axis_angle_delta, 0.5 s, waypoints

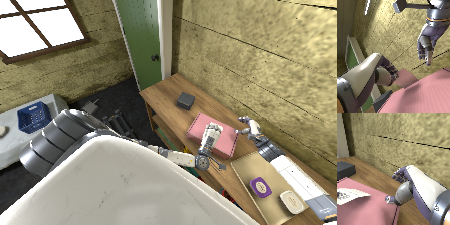R 630 -107 149, 27 56 -79, 92 9 38, 59, tips 15 9 124, 21 83 125, 4 84 125, -12 84 122, -28 86 109. L 522 -7 162, 90 10 -43, -43 -4 -90, 0, tips 15 -40 123, 22 -51 125, 5 -51 125, -12 -46 121, -27 -49 109. Base. Head 36 54. Camera 109 41 753, 47 34 -81, 58 -81 0

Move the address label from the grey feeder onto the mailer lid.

right position: 0.0 0.0 0.0; thumb: 0.0 0.0 0.0; index: 0.0 0.0 0.0; middle: 0.0 0.0 0.0; little: 0.0 0.0 0.0
left position: -1.8 -0.6 -4.7; rotation: -0.15 0.99 0.02 9.8; thumb: 0.1 -0.8 -0.3; index: -0.1 0.5 -0.2; middle: 0.0 0.3 -0.2; ring: 0.0 0.0 0.0; little: 0.0 0.0 0.0
base: 0.0 0.0 0.0
